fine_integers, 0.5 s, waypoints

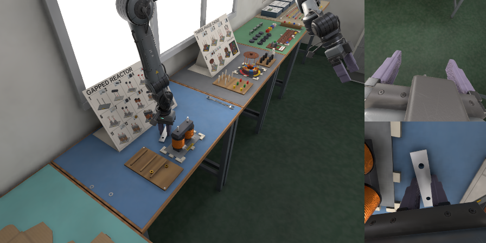R 26 -481 15, 0 0 -100, -88 -47 0, 25. L 563 0 334, 71 0 -71, 0 -100 0, 94. Base. Camera 647 -1016 799, -52 54 -66, 73 68 -1
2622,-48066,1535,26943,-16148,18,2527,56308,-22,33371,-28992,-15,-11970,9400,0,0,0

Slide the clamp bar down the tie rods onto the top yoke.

4205,-47954,11724,26473,-16861,-9,1859,56298,-32,33393,-28992,-14,-11970,9400,5,2,0
